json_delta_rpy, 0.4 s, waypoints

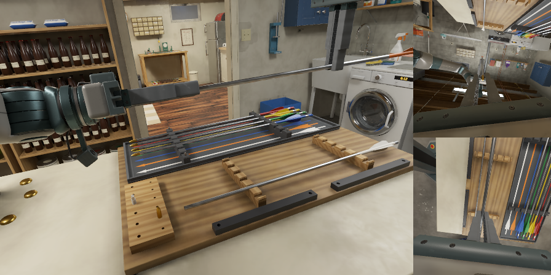R 502 -399 284, 0 0 -100, 98 -22 0, 8. L 574 -69 279, -22 -98 0, 93 -21 -30, 18. Base. Camera 202 128 373, 78 -47 -42, -54 -84 -7

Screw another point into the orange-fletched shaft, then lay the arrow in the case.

{"right": {"position": {"x": 0.2, "y": -0.3, "z": 0.3}, "rotation": {"roll": 0.1, "pitch": 0.0, "yaw": 0.0}, "grip": 0.00}, "left": {"position": {"x": -0.2, "y": -0.1, "z": 0.1}, "rotation": {"roll": 24.8, "pitch": 61.9, "yaw": 15.1}}, "base": {"forward": 0.2, "left": -0.1, "turn_left": 0.0}}
